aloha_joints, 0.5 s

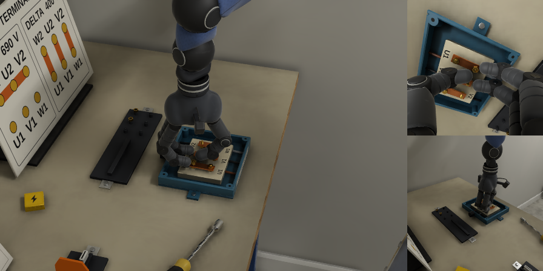R joints 112 32 -120 117 -68 7 126, 676 -146 836, 2 -3 -100, 69 72 -1, 5, tips 0 -16 159, 15 16 161, -15 7 157. Torso joints 591. Base. Camera -25 680 1718, 50 -62 -60, -77 -64 2
[1.947, 0.560, -2.088, 2.042, -1.189, 0.114, 2.193, 0.03, 0.000, -0.016, 0.159, 0.015, 0.016, 0.161, -0.015, 0.007, 0.157, 0.591, 0.000, 0.000, 0.000]

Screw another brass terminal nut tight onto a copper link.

[1.992, 0.553, -2.150, 2.056, -1.097, 0.117, 1.242, 0.04, 0.000, -0.016, 0.158, 0.015, 0.014, 0.160, -0.015, 0.014, 0.159, 0.592, 0.000, 0.000, 0.000]
